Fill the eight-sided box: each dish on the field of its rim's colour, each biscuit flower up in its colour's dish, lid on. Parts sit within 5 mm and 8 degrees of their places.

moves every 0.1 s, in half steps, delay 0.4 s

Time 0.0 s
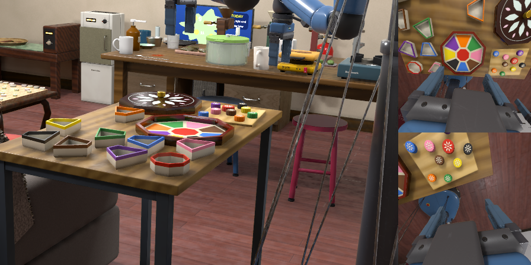C515 R569574748500600500550500587094e604532678 L488547692500600500550500587094e526513626

hold
R500504500 L500504500
R500514500e500516500 L500516500e500516500
R500530500e500534500 L500530500e500534500
R500542500e500544500 L500542500e500544500
R500552500e502544498 L500550500e502544498
R500550500e502542498 L500550500e502544498
R500546500e500542500 L500546500e502542498
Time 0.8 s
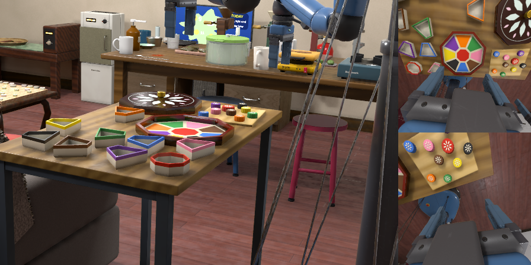C515 R569578748500600500550500587094e604535678 L488551692500600500550500587094e526517626

R500540500e500540500 L500540500e500540500
R500536500e500540500 L502536500e500540500
R500536500e500540500 L500536500e500540500
R500538500e500540500 L500538500e500540500
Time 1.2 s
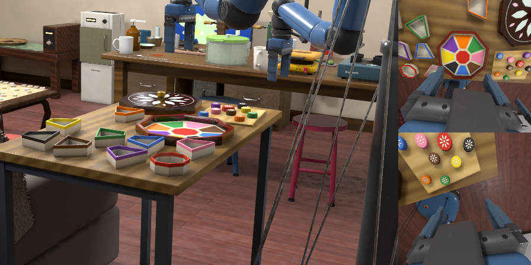C515 R569589748500600500550500587094e604545678 L488562692500600500550500587094e526526626

R500540498e500540500 L500540500e500540500
R500534498e500540500 L500534500e500540500
R500520500e498534502 L500520500e498532502
hold
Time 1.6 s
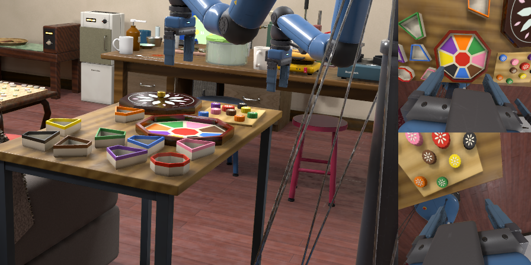C515 R569597748500600500550500587094e604554678 L488571692500600500550500587094e526535626

hold
hold
L502502498
hold
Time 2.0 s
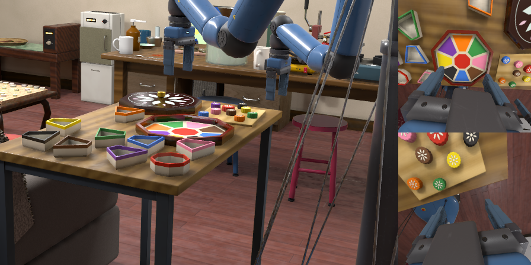C515 R569602748500600500550500587094e604560678 L488576692500600500550500587094e526541626

L500504496500500500460
L499512490500496500460
L499526474500492500460
L498548444500482500500
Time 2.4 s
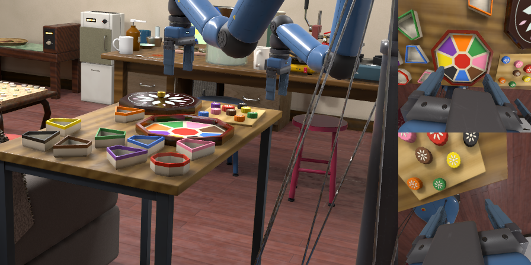C515 R569602748500600500550500587094e604560678 L488576692500600500550500587094e526541626

L495566416500474500500
L495572396500468500460
L493570384500464500460
L493564382500462500462
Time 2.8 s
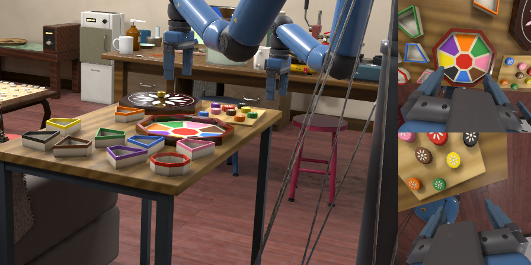C515 R569602749500600500550500587094e604560678 L488582686500600500543500590083e528546620

L495552382500462500500
L495530382500462500500
L493512384498462500500
L493504384498462500500
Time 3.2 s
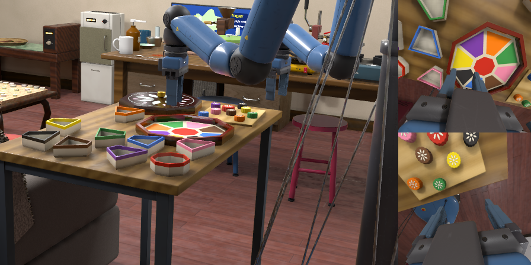C515 R569602748500600500550500587094e604560678 L487597661500600500518500598025e535556600

L493500384498464500500
L494500386498464500500
L495500398498468500500
L496500424498476500500
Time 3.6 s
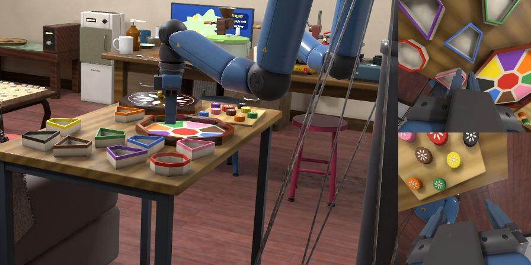C515 R569602748500600500550500587094e604560678 L485601636500600501489499599016e545560585

L497508452498484500500
L498524478
L499532494
L500528498
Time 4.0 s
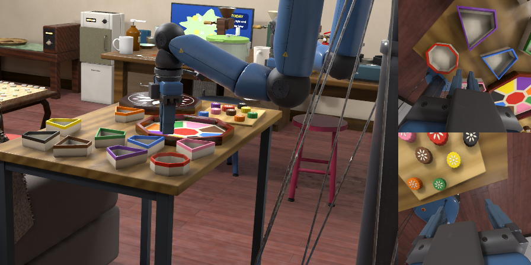C515 R569602748500600500550500587094e604560678 L484601614500600500466500594016e553561578

L500518500
L500508500
hold
hold
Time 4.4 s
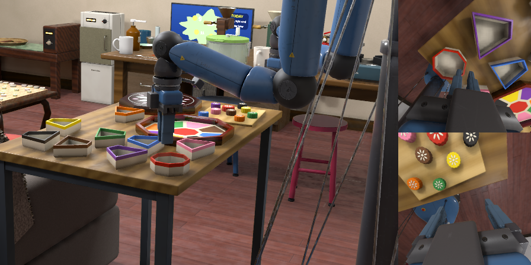C515 R569602748500600500550500587094e604560678 L484607611500600500463500593016e555560577

L500510500
L498520500
L498530500
L500534500502498502500
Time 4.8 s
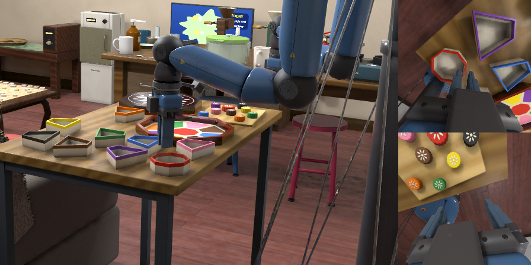C515 R569602748500600500550500587094e604560678 L484608611500600500463500593016e555560577

L502530500
L500518500500500500500
L500508500
hold
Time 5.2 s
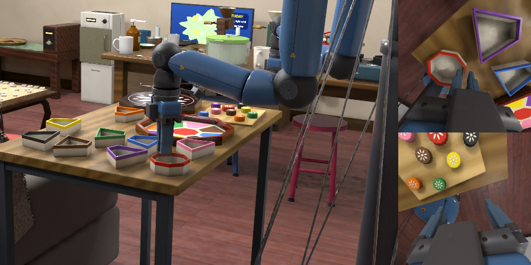C515 R569602748500600500550500587094e604560678 L484614611500600500462500593016e556560576

L500500500
hold
L500500500500500500493
hold
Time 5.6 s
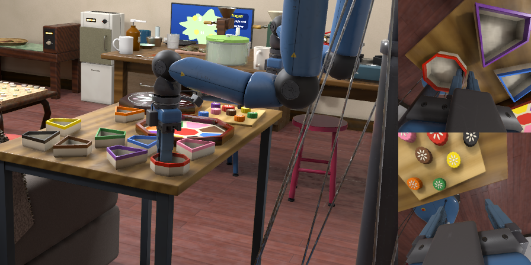C515 R569602748500600500550500587094e604560678 L484617611500600500462500593016e556560576

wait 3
L500498500500500500497
hold
L500498500500500500497
hold
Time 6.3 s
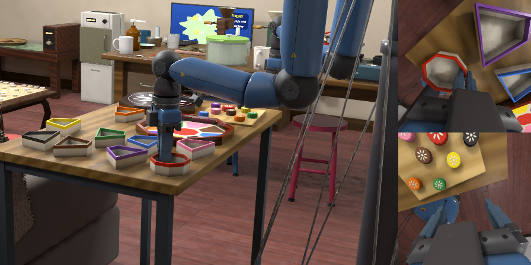C515 R569602748500600500550500587094e604560678 L484617611500600500462500593008e556560576

hold
hold
L500490500
L500478500
